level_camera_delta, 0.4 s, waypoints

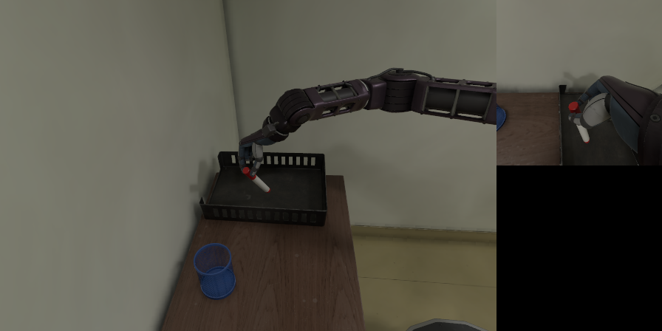R -41 488 624, -20 93 -32, -76 5 65, 6, tips 12 26 105, 13 52 106, 5 37 55, -8 35 50, -18 34 45. Camera 1464, -5 60 80, 100 8 0

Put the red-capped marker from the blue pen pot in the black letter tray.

R524600564541512468494t500509498i501492498m500500500r500500501l500500500
